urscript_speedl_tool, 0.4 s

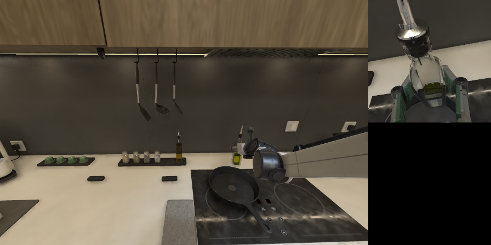R 306 404 667, 0 50 87, 100 0 0, 43. Base. Head 0 20. Camera 1514, 0 34 94, 100 0 0

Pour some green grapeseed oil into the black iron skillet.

speedl(in_tool([0.000, 0.000, 0.000, 0.00, 0.00, 0.00]), a=5)
rq_move(186)
set_base([0.000, -0.022, 0.000])
set_head([0.00, 0.00])
